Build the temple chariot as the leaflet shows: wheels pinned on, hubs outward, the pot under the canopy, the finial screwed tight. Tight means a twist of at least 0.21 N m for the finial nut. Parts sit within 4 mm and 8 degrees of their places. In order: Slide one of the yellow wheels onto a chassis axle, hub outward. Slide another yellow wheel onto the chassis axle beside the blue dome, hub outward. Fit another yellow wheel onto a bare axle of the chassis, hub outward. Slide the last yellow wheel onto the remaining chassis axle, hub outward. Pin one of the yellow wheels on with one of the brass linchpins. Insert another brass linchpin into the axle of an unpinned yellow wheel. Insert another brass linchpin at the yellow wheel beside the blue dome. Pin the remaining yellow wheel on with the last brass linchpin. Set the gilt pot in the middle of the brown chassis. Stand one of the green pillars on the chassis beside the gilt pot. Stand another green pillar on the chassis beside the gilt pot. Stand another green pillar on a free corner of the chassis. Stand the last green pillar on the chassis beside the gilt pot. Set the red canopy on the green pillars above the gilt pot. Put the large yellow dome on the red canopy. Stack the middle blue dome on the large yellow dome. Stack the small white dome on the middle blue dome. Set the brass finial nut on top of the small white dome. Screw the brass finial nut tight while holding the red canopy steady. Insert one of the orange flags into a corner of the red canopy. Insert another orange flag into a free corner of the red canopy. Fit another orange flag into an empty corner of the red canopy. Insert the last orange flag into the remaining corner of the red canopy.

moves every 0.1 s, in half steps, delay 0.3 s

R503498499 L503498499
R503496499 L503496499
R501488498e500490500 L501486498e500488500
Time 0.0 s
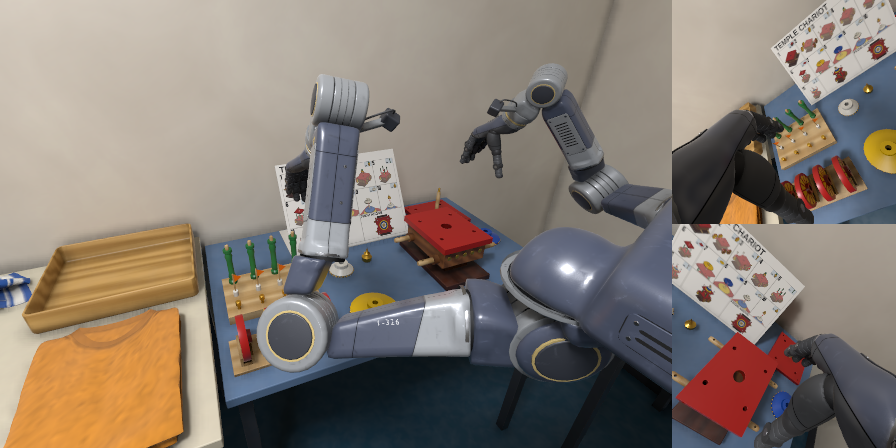C529 R594580472500600500458500591096t515488623i521606624m504606625r487607622l472604602e657587448 L494573405500600500542500409096t515512623i521394624m504394625r487393622l472396602e489585339

R501476498e500478500 L502474497e500476500
R502464497e500466500 L504464498e502466501
R504456498e500458500 L504456498e501458503
R503448499e497452501 L503448499e500450504
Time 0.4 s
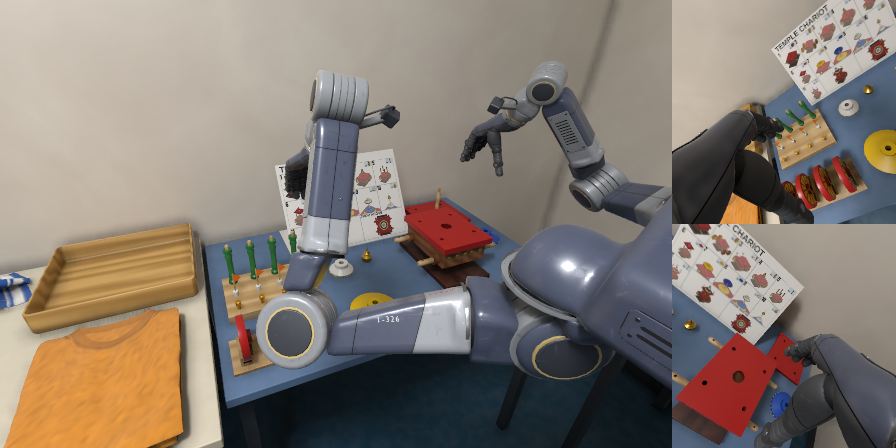C529 R594578472500600500458500591096t515488623i521606624m504606625r487607622l472604602e657586448 L494571405500600500542500409096t515512623i521394624m504394625r487393622l472396602e489584340

R503450499e497454501 L501448498e500452504
R501456498e498458499 L501456498e501458503
R501456498e500458500 L503456499e501458503
R504456498e500458500 L503456499e499458502
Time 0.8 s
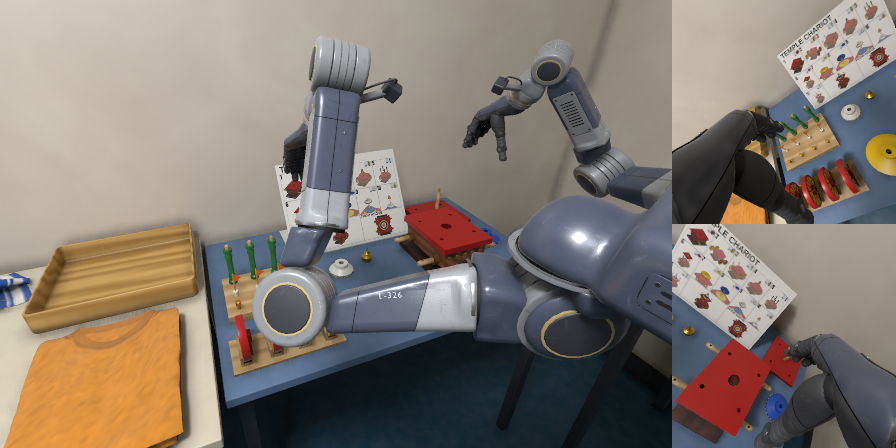C529 R594568472500600500458500591096t515488623i521606624m504606625r487607622l472604602e656576448 L494561405500600500542500409096t515512623i521394624m504394625r487393622l472396602e489574340

R504462498e500464500 L504462498e500464500
R503462499e500464500 L504462498e500464500
R501462498e500464500 L501462498e502464501
R501458498e500460500 L501458498e501460503
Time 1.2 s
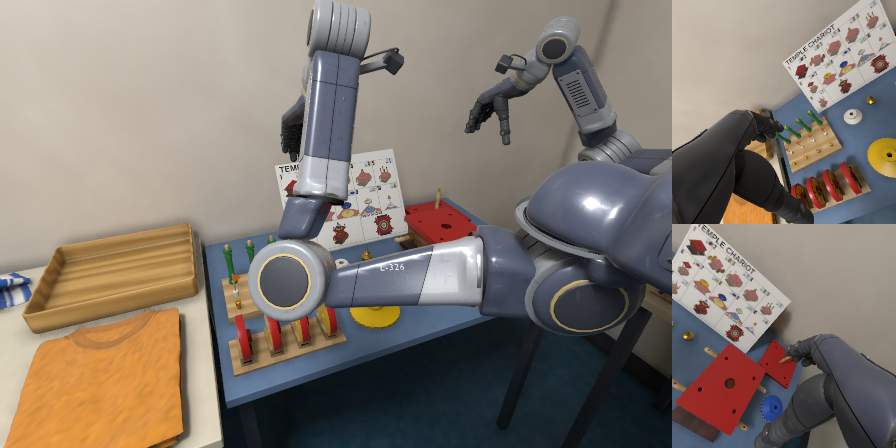C529 R594558472500600500458500591096t515488623i521606624m504606625r487607622l472604602e656567448 L494552405500600500542500409096t515512623i521394624m504394625r487393622l472396602e489565340

R504460498e500462500 L503458499e502460501
R504458498e500460500 L504458498e500458500
R503460499e500460500 L504460498e500462500
R503458499e500460500 L503458499e501460503
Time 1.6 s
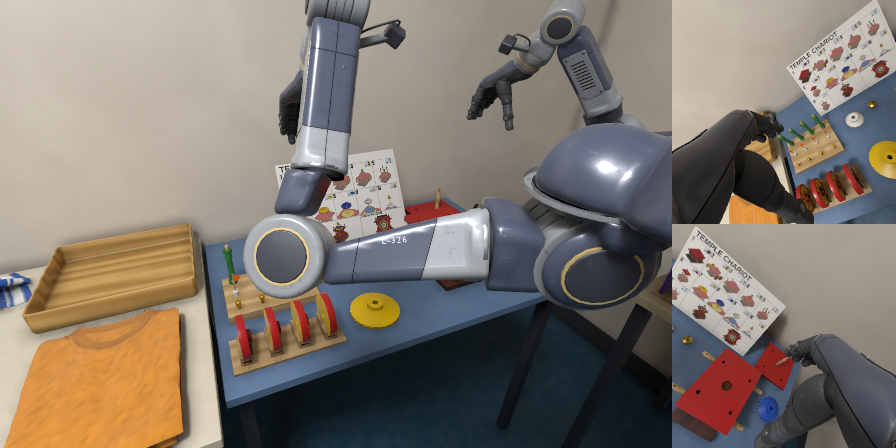C529 R594550472500600500458500591096t515488623i521606624m504606625r487607622l472604602e656558448 L494543405500600500542500409096t515512623i521394624m504394625r487393622l472396602e489556340

R503456499e500458500 L503456499e501458503
R502458497e500458500 L501456498e501458503
R502464497e501464498 L502462497e500464500
R503474499e503474499 L504474498e501474498
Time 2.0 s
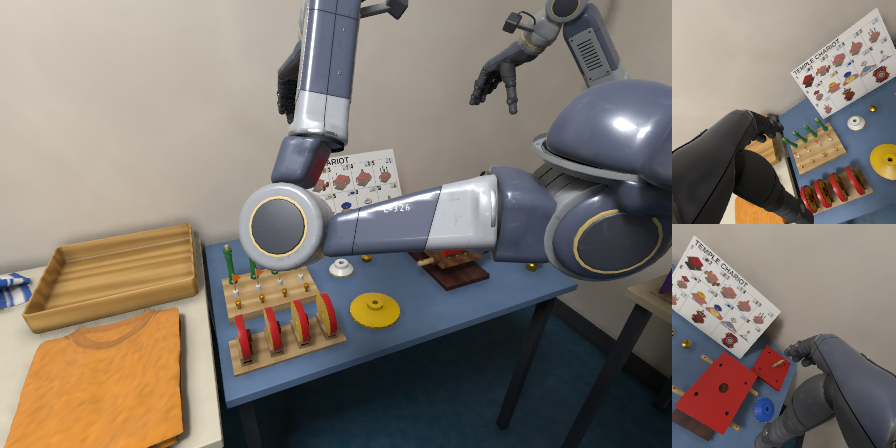C529 R594542472500600500458500591096t515488623i521606624m504606625r487607622l472604602e656549448 L494535405500600500542500409096t515512623i521394624m504394625r487393622l472396602e489547340

R503486499e503486499 L503486499e501486498
hold
hold
hold
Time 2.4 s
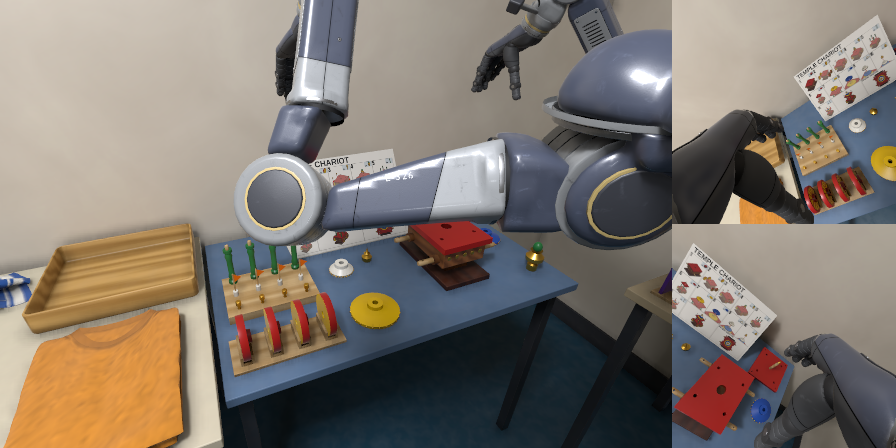C529 R594534472500600500458500591096t515488623i521606624m504606625r487607622l472604602e657541448 L494527405500600500542500409096t515512623i521394624m504394625r487393622l472396602e489539340

hold
hold
B502499499
B509497498
B520493496
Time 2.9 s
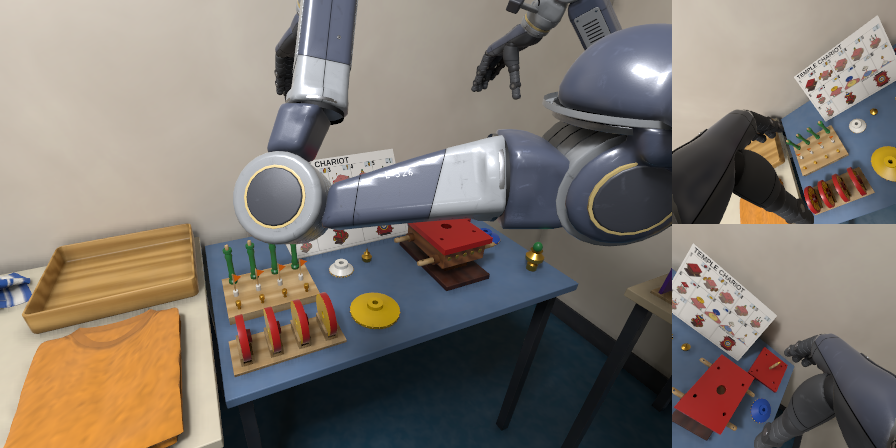C529 R594534472500600500458500591096t515488623i521606624m504606625r487607622l472604602e657541448 L494527405500600500542500409096t515512623i521394624m504394625r487393622l472396602e489539339

B530489493
B537486491
B543483490
L504498500 B547482489
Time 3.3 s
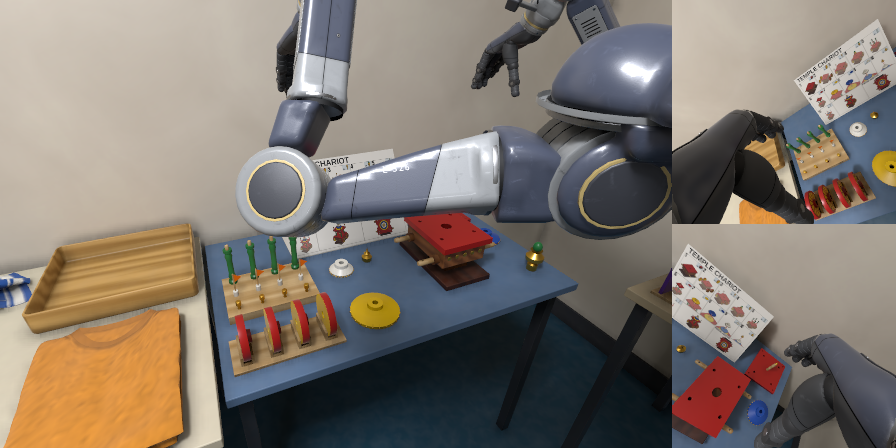C529 R594533476500600501459499591096t515488623i521606624m504606625r487607622l472604602e657541452 L494527411500600500541500409096t515512623i521394624m504394625r487393622l472396602e489539345

B549482488
B548482488
B545483489
B540485491
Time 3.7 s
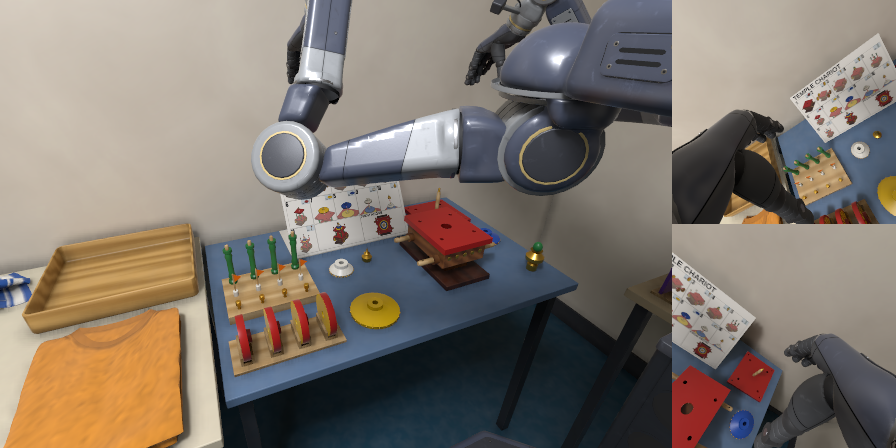C529 R598534500500600500462500592096t515488623i521606624m504606625r487607622l472604602e659541470 L496527438500600500538500408096t515512623i521394624m504394625r487393622l472396602e488539369

B533488492
B524491494
B514494497
hold
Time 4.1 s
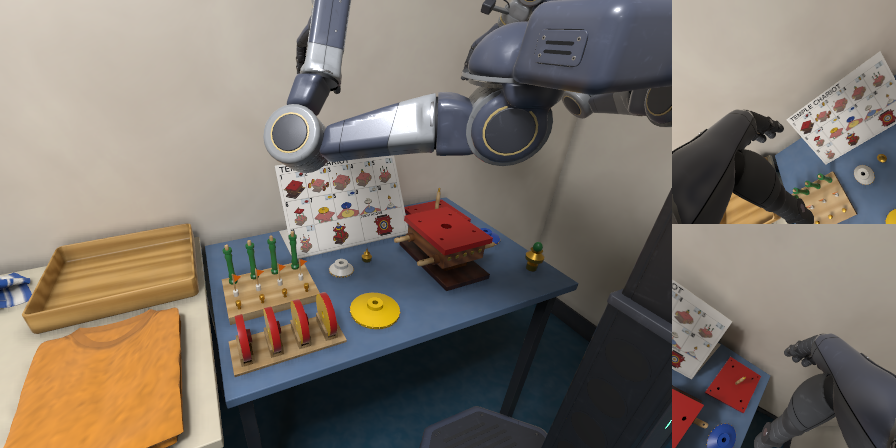C529 R602534521500600500465500593096t515488623i521606624m504606625r487607622l472604602e662541490 L497527462500600499535499406096t515512623i521394624m504394625r487393622l472396602e487539394

hold
hold
hold
hold
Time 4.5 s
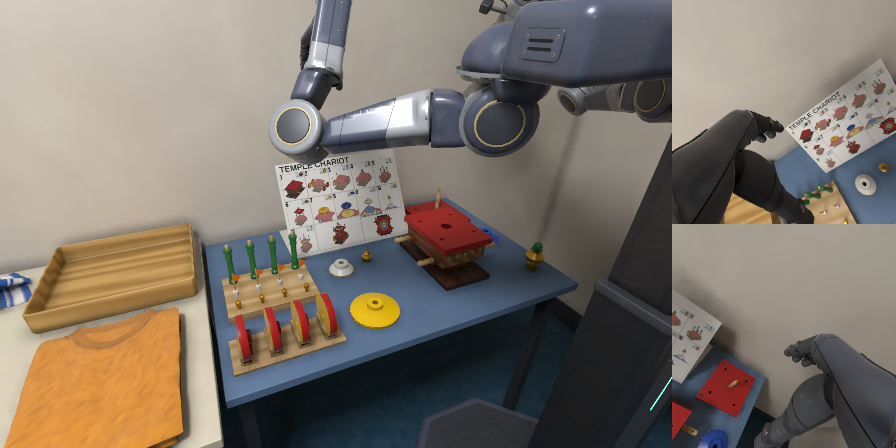C529 R603534526500600500465500594096t515488623i521606624m504606625r487607622l472604602e664541497 L499527468500600500534500406096t515512623i521394624m504394625r487393622l472396602e488539403

hold
hold
hold
hold
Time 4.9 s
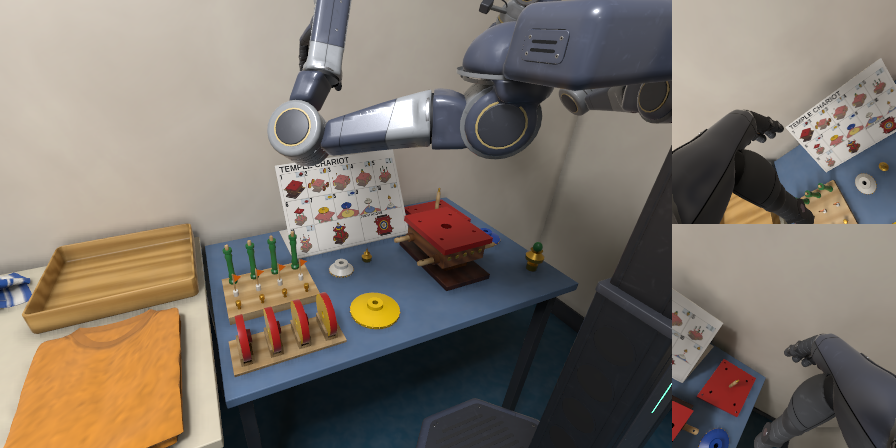C529 R603534526500600500465500594096t515488623i521606624m504606625r487607622l472604602e664541497 L498527467500600500534500406096t515512623i521394624m504394625r487393622l472396602e488539403

hold
hold
Lr500504501
Li501500500m501500500r500524499l501512505
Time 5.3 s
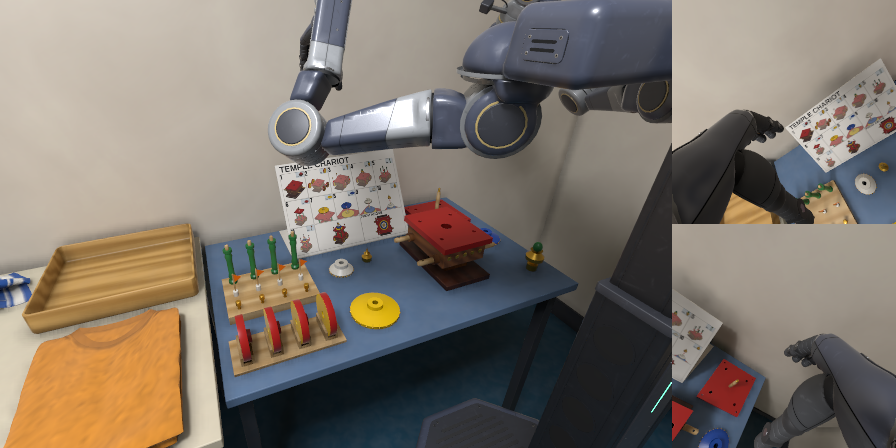C529 R603534526500600500465500594096t515488623i521606624m504606625r487607622l472604602e664541497 L498527467500600500534500406096t515512623i521394624m504394625r487393622l472396602e488539403

Li502500500m502500500r501558481l505543504
Li502500500r502559455l507563480
Lr502538451l505550456
Ll503522458
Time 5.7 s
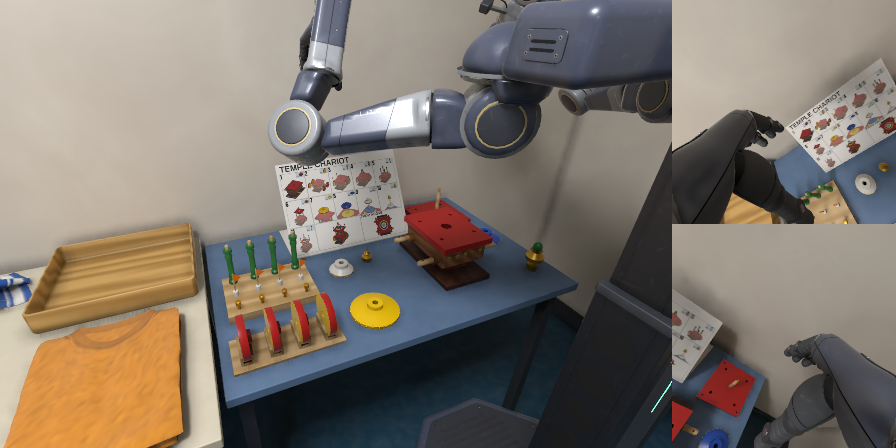C529 R603534526500600500465500594096t515488623i521606624m504606625r487607622l472604602e664541497 L498527468500600500534500406096t515512623i522395624m505394625r487410622l473403606e488539403

Lr501501489
hold
L502504496500502500500t500495501i501509501m500506500r500499495l500499496
L502520487499510497500t500488501i501515501m500512500e497514474
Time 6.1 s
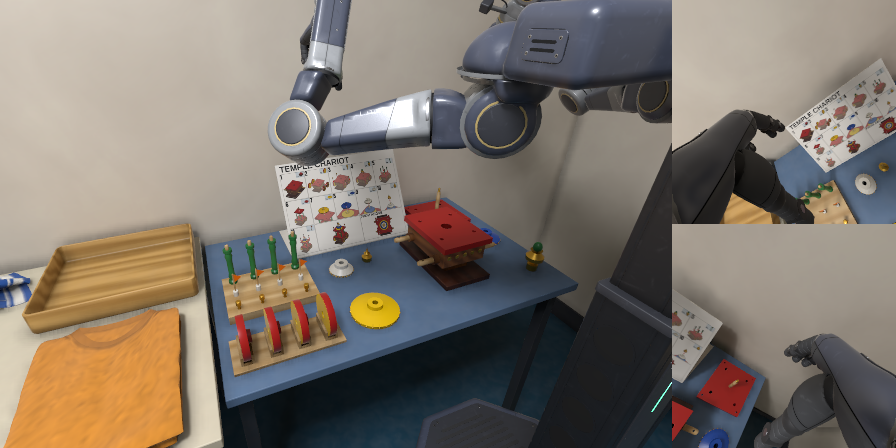C529 R603534526500600500465500594096t515488623i521606624m504606625r487607622l472604602e664541497 L498527467500600500534500406096t515512623i523394624m506394625r489461572l479462565e488539403

L500538478499518497500t500488501i500514500m500512500e495524451
L495556469497526496500t500487500i500511500m500512500r500500499e497534432
L495566464498532495500t500488500i500512500m500512500e503542421
L496570462499534493500t500487500i500513500m500512500e508538419
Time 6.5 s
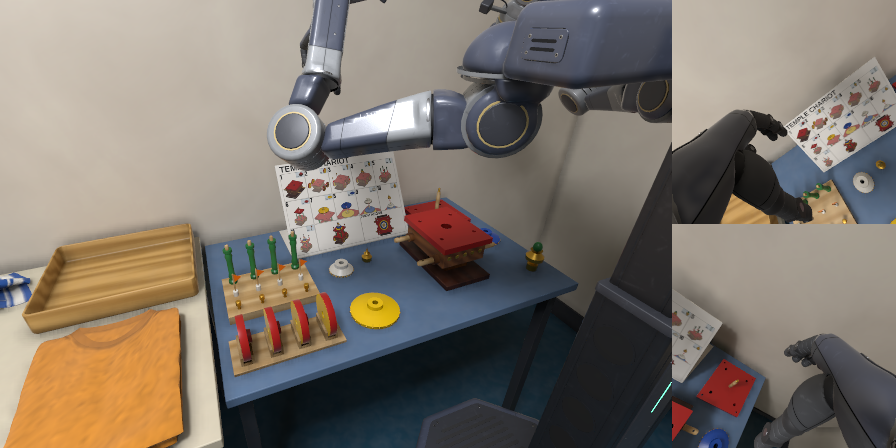C529 R603534526500600500465500594096t515488623i521606624m504606625r487607622l472604602e664540497 L498530466501600499530499404085t515504624i524407626m506402625r490460567l478461560e487540400

L496572462498534495500t500487500i500512500m500512500e513534428
L496570462498534495500t500489500i500512500m500512500e516532430
L498570463496534494500t500490500i500505500m500512500e520540450
L496570462496534494500t500491500i500505500m500507500e524548465
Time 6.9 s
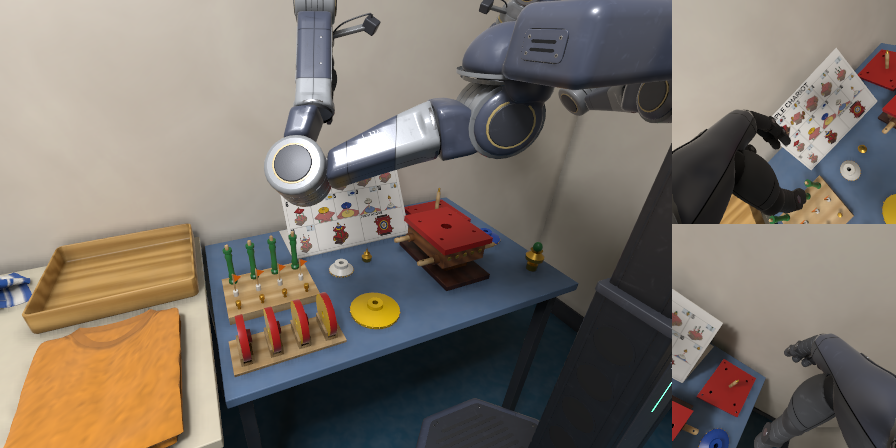C529 R603534526500600500465500594096t515488623i521606624m504606625r487607622l472604602e664541497 L497543460504600497509497400058t515491624i524420625m506415625r490460566l478461560e488548384

L496572462498534495500t500498500i500503500m500505500e527550477
L498572463498534495500t500497500m500503500e526546479
L498570463496534494500t500495499i500503499m500503499l500500499e520526472
L496570462496534494500t500499500i500501500m500501500e517514470
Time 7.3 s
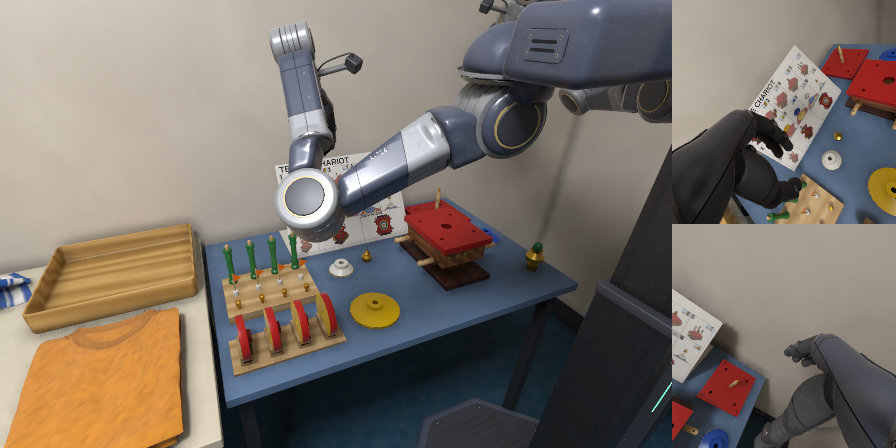C529 R603534526500600500465500594096t515488623i521606624m504606625r487607622l472604602e664541497 L496559451507600494483495402034t515478624i524429625m506429625r490460566l478461560e492557372

L496570462498534495500t500495499i500503499m500503499e519520478
L496570462498534495500t501486496i499507498m500508497r500500497l501500498e519524489
L498570463496534494500t500499500i499500500m500501500r501500500l501500500e515518492
R503500499 L497572465497534496500t500504501i500497501m500497501r500500501e507502486
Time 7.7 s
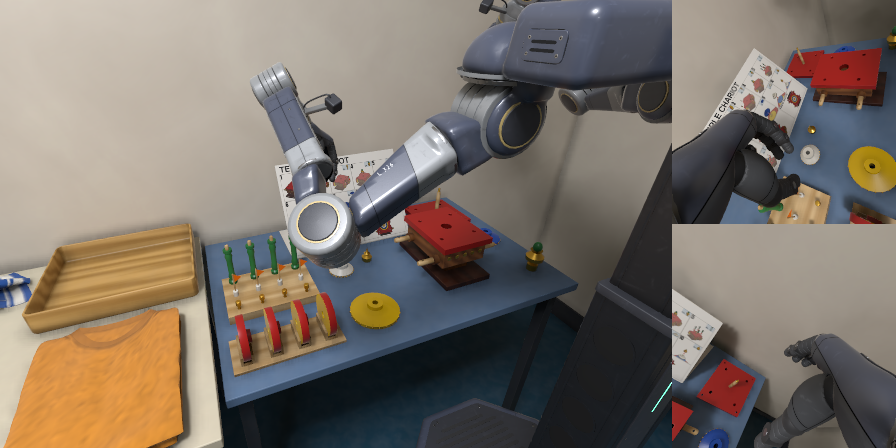C529 R603534526500600500465500594096t515488623i521606624m504606625r487607622l472604602e664541497 L495578442510599489455495411026t515474624i524433625m506433625r490460566l478461559e498564365

L498572463497534496500e504498487
L496570462498534495500e500496491
L496570462498534495500e496490494
L496570462497534496500e496494500
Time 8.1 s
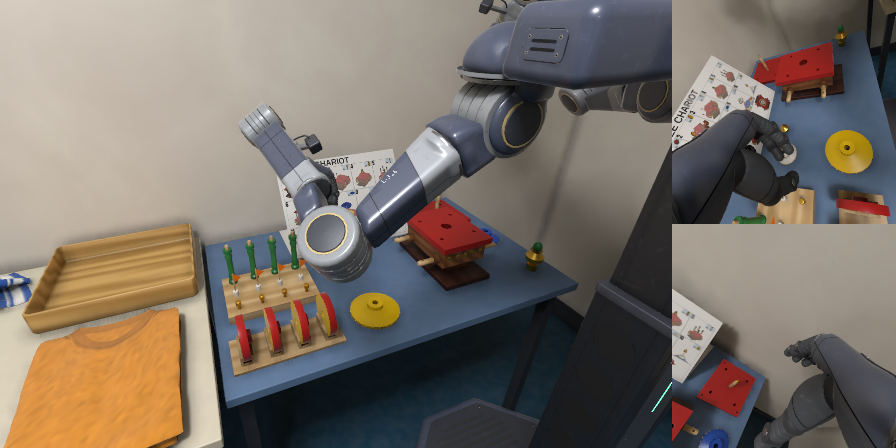C529 R603534526500600500465500594096t515488623i521606624m504606625r487607622l472604602e664541497 L493594434511598484433495426023t515471624i523434625m506434625r490460566l479461559e501568362

L497568465497534496500e491490505
L499566466498532495500e489488508
L498560468498528495500e492494512
L499546475497522496500
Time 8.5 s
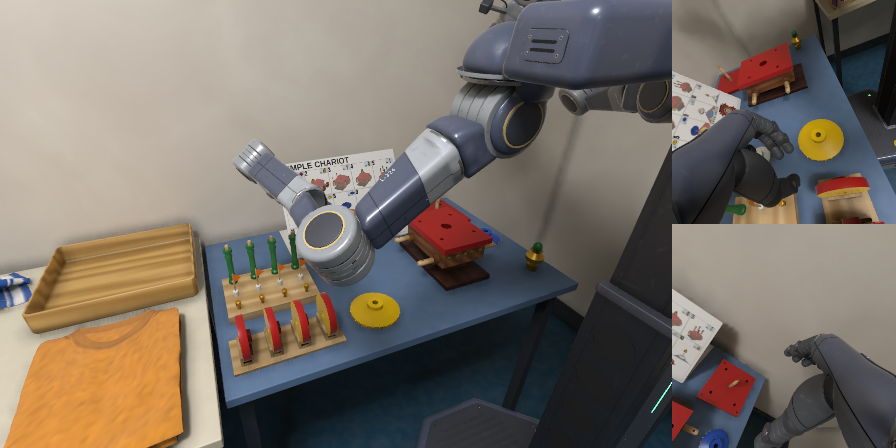C529 R603534526500600500465500594096t515488623i521606624m504606625r487607622l472604602e664541497 L492610426510597480416498446026t515473624i524433625m506433625r490460566l479461559e501567360

L501530485498516499500
L502512492
hold
hold
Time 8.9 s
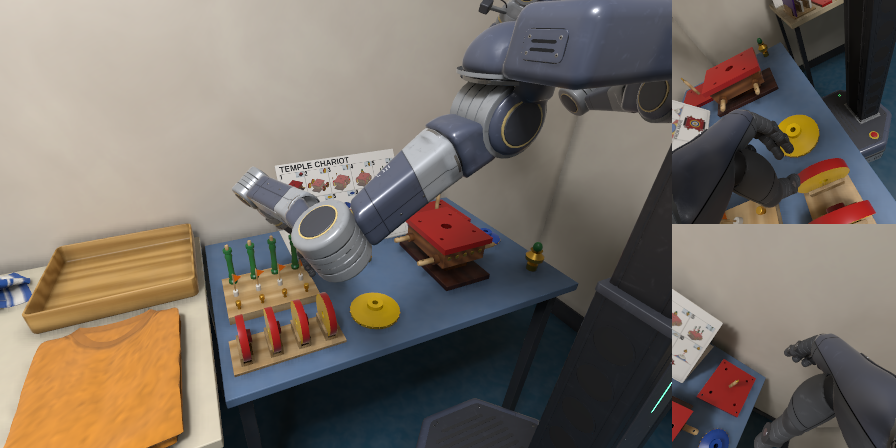C529 R603534526500600500465500594096t515488623i521606624m504606625r487607622l472604602e664541497 L491622420510597476407500463026t515473624i524433625m506433625r490460566l479461559e500566362

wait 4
L504498500
hold
L503498499
hold
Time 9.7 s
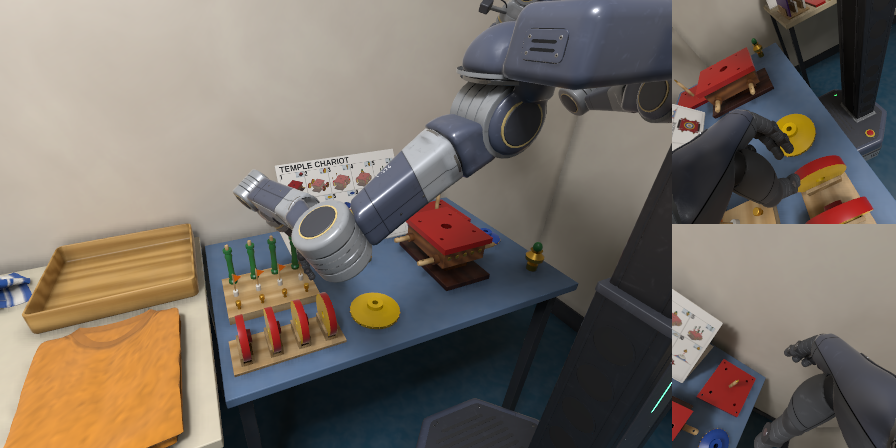C529 R603534526500600500465500594096t515488623i521606624m504606625r487607622l472604602e664541497 L491623420509597476406500465026t515473624i524433625m506433625r490460566l479461559e500566362

hold
L505514494
L508536488
L510550485
L510552485
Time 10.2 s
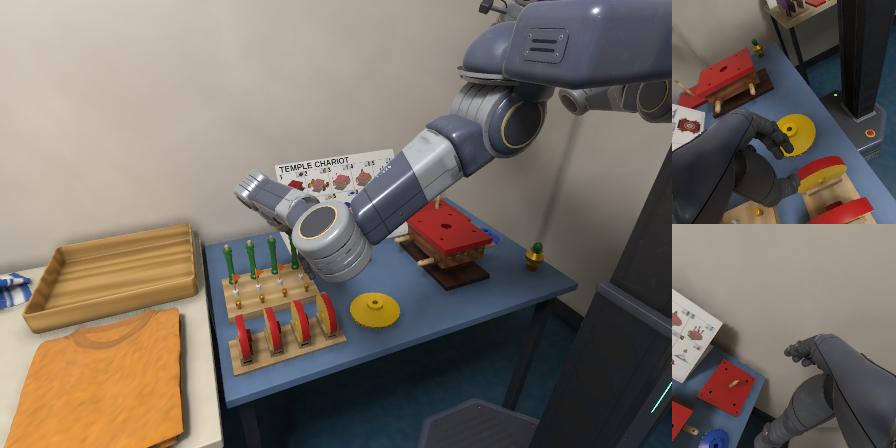C529 R603534526500600500465500594096t515488623i521606624m504606625r487607622l472604602e664541497 L492623420509597476406500465026t515473624i524433625m506433625r490460566l479461559e500566362

L506544487
L505534489
L505520494
L504506497
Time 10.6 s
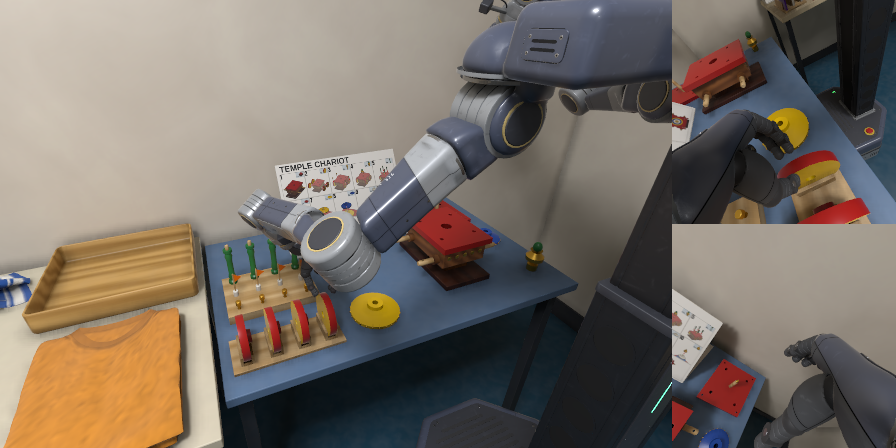C529 R603534526500600500465500594096t515488623i521606624m504606625r487607622l472604602e664541497 L493634417509597476406500465026t515473624i524433625m506433625r490460566l479461559e503570362

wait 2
Lt500495500i500504500m500504500
hold
Li500504500m500504500
Lt500496500i500504500m500504500
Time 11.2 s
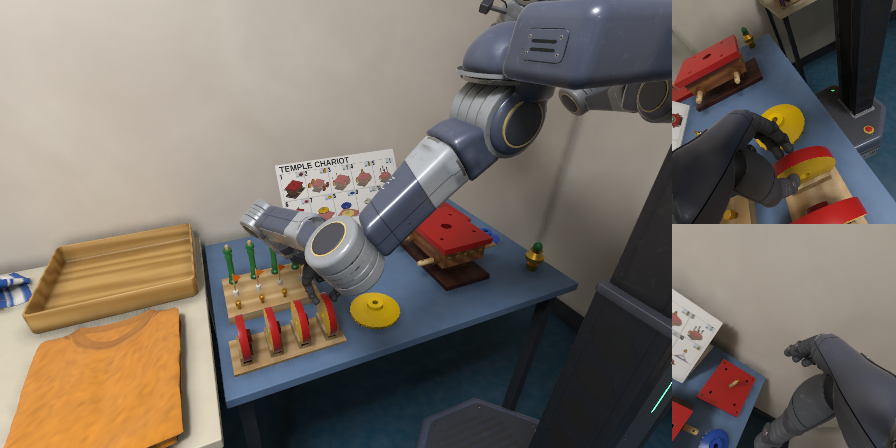C529 R603534526500600500465500594096t515488623i521606624m504606625r487607622l472604602e664541497 L493638416509597476406500465026t515473624i524433625m506433625r490460566l479461559e504572362

Li500504500m500504500
Lt500497500i500505500m500504500
Lt499500500i500501500m501500500
Lt501490497i499503498m500503498r500500498l500500499
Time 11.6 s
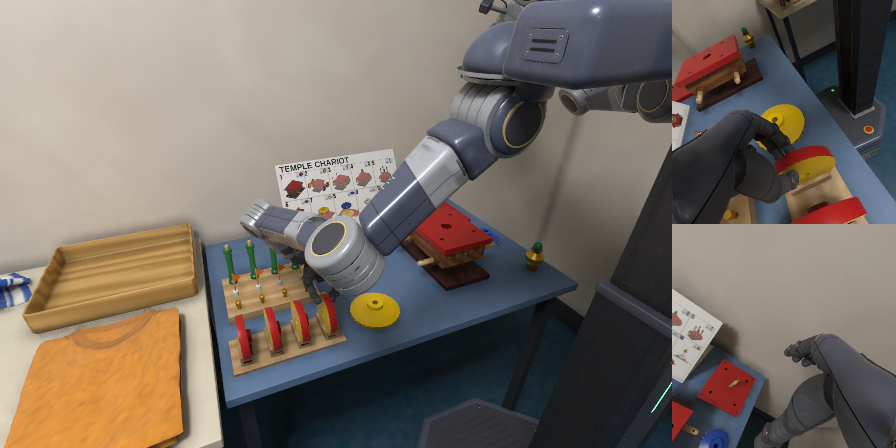C529 R603534526500600500465500594096t515488623i521606624m504606625r487607622l472604602e664541497 L493638416509597476406500465016t515468624i524438625m506437625r490460566l479461559e504572362

Lt502481494i499507497m500507497r500500497l500500497
Lt503477491i498510496m499510495
Lt502479492r500500497l501499497
Li498511496r500500497
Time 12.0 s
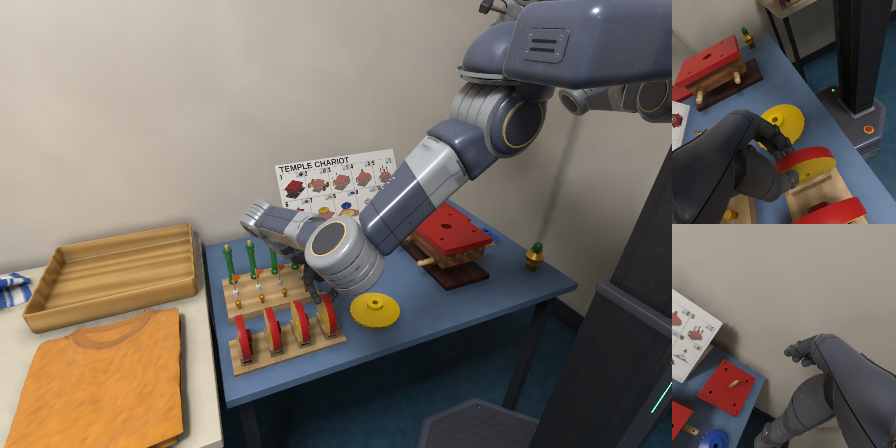C529 R603534526500600500465500594096t515488623i521606624m504606625r487607622l472604602e664541497 L493638416509597476406500465013t515468624i524440625m506439625r490460566l479461559e504572362

L503492499m500510496l501499498e493492501
L501470498r500500497l500500498e489484495
L501448498
L504436502r500499497l500500498
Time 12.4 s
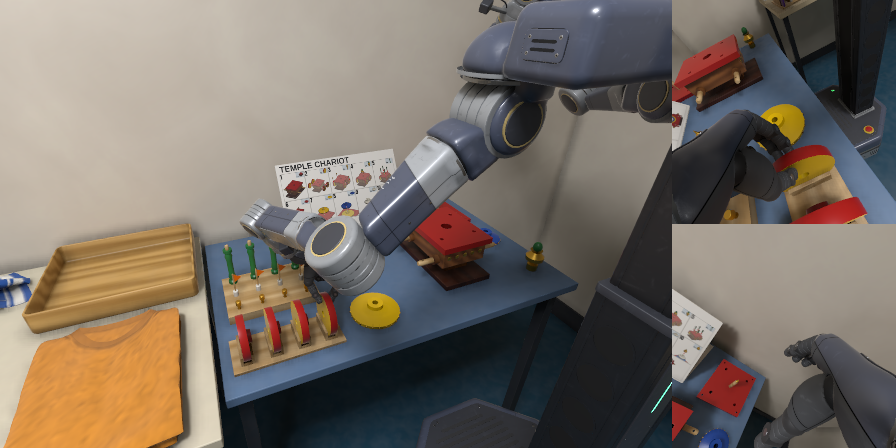C529 R603534526500600500465500594096t515488623i521606624m504606625r487607622l472604602e664541497 L493638416509597476406500465011t516465624i523440625m506440625r490460563l479460556e504572362

L516438508e486470489
L545452522e486472491
L572466535r500499498l500499499e496494500
L585470544e503510508
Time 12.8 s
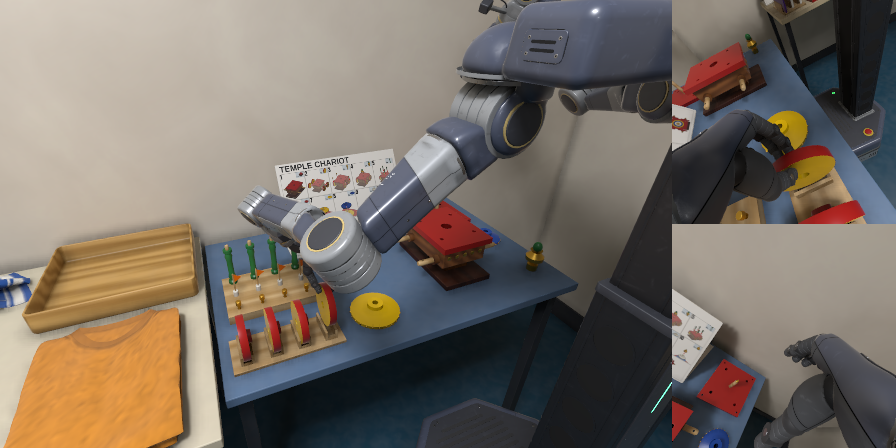C529 R603534526500600500465500594096t515488623i521606624m504606625r487607622l472604602e664541497 L493628416509597476406500465011t515465624i523440625m507440625r490460559l479460553e503569359

L591472546e504516515
L593472547r499499499l500499499e500516522
L593474547e497516530
L591472546e496514536
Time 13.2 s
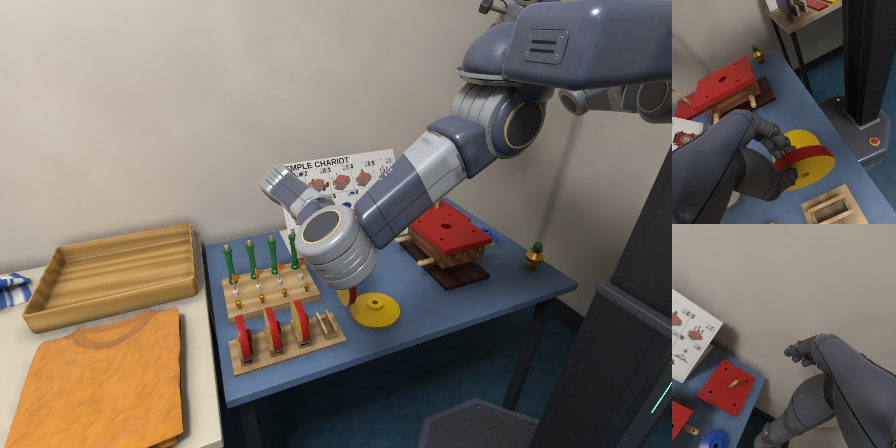C529 R603534526500600500465500594096t515488623i521606624m504606625r487607622l472604602e664541497 L507620423509597476406499465011t515465624i523440625m507440625r490459557l478459552e502566359

L591472546e494514544
L593474547e491512551
L594474546e492512558
L592472545e499516566
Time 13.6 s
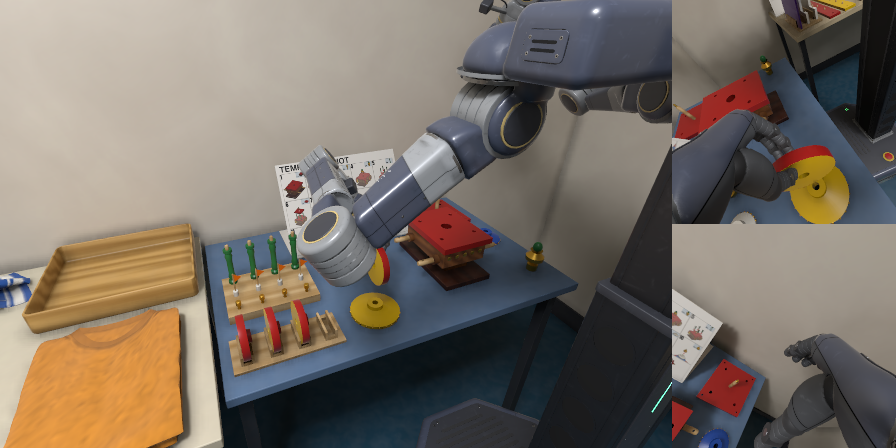C529 R603534526500600500465500594096t515488623i521606624m504606625r487607622l472604602e664541497 L527614434508597475406499465011t515465624i523440625m507440625r490458556l478458551e501569365

L591472546e504520573
L591472546e504512580
L591474546e503502586
L591476546e505498589
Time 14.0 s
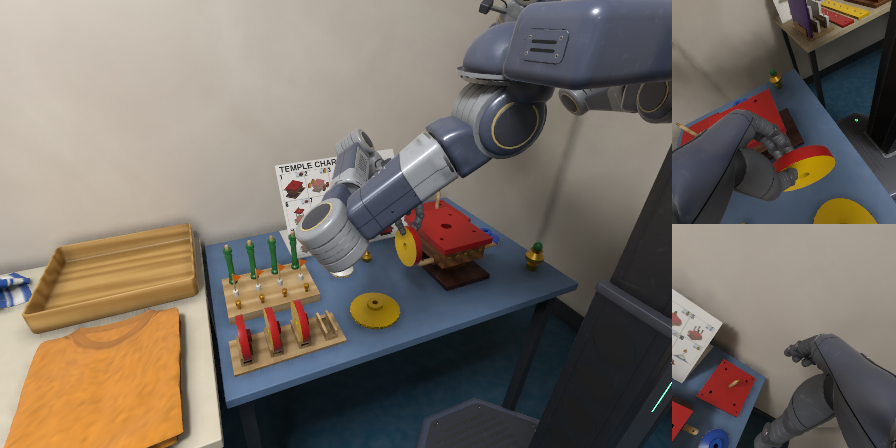C529 R603534526500600500465500594096t515488623i521606624m504606625r487607622l472604602e664541497 L547608444508597475406499465011t515465624i523440625m507440625r489458556l478458551e500572377

L593478547e511496592
L593482547e519492594
L593488547e528490594
L592494549e536492591
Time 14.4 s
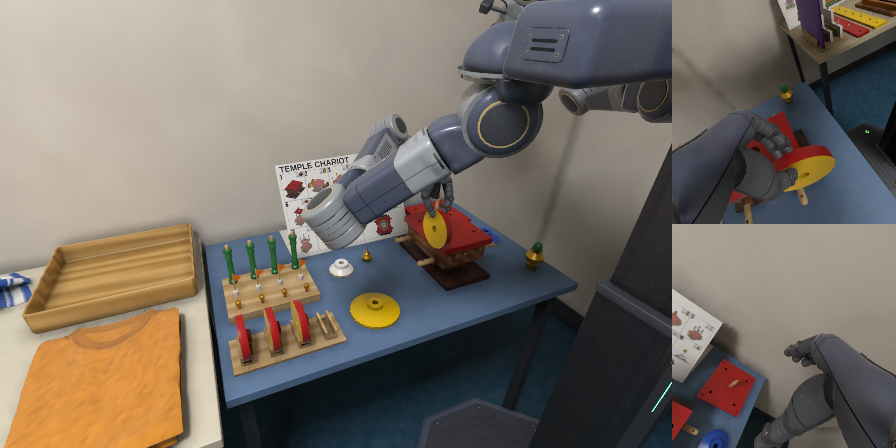C529 R603534526500600500465500594096t515488623i521606624m504606625r487607622l472604602e664541497 L567603455509596475406499465011t515465624i523440625m507440625r489458556l478458551e501573397

L592500549e542490587
L593502547e549488582
L592506549e556488576
L590518548e561492567
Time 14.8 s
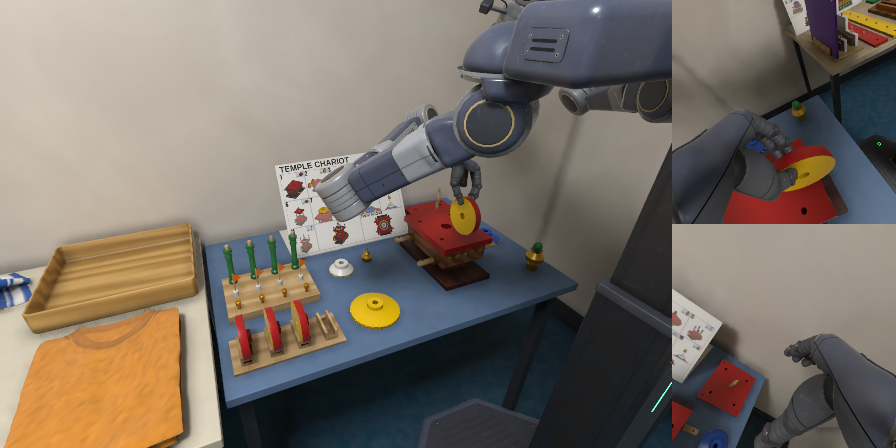C529 R603534526500600500465500594096t515488623i521606624m504606625r487607622l472604602e664541497 L587600466509596475406499465011t515465624i523440625m507440625r489458556l478458551e507571418

L585532546e562498555
L574554540e561508539
L561572534503498499500e557516525
L545586526e550524511
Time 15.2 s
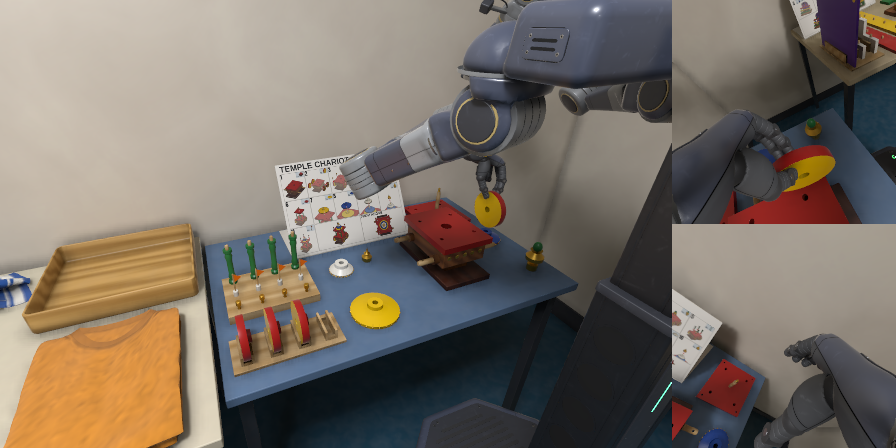C529 R603534526500600500465500594096t515488623i521606624m504606625r487607622l472604602e664541497 L605601475509596475406499465011t515465624i523440625m507440625r489458556l478458551e519569435

L530592517e542528500
L512584508e529528492
L495570502e514524485
L484554497e503520484
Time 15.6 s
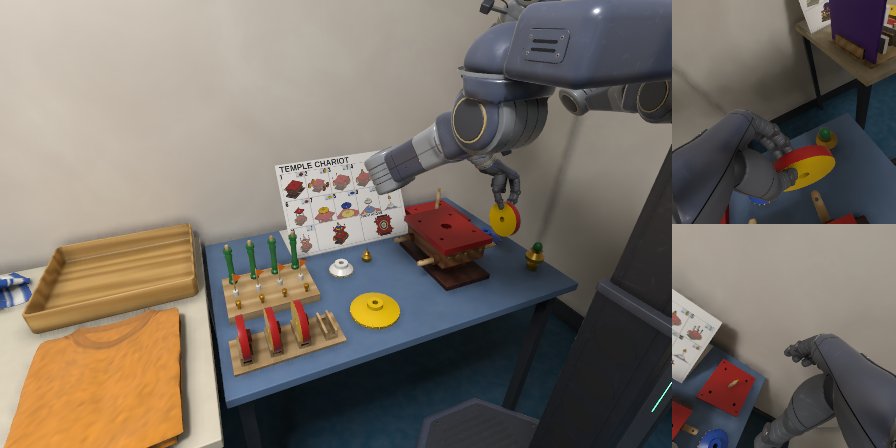C529 R603534526500600500465500594096t515488623i521606624m504606625r487607622l472604602e664541497 L623617484509596475406500465011t515465624i523440625m507440625r489458556l478458551e532571442

L483538494
L487518494
Lm499511495r500499500
hold
